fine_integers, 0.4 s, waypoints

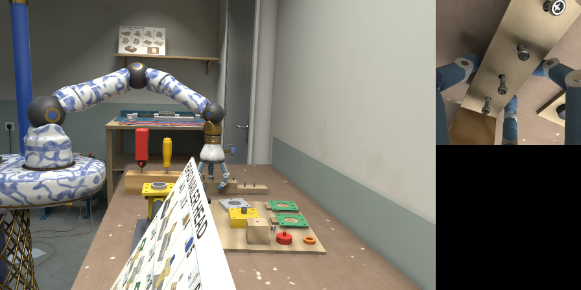R 598 9 33, 0 -2 -100, -7 -100 2, 59, tips 0 -44 147, 28 19 146, -28 20 146. Base. Camera 443 -1198 400, 14 97 -18, 99 -14 3
59774,927,3256,31226,-1100,-21,5917,0,-4389,14707,2822,1906,14611,-2850,1997,14609,0,0,0

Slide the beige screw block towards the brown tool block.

59780,929,3234,31218,-1096,-31,7630,0,-5297,14602,4224,2453,14587,-4158,2535,14613,2,-6,0
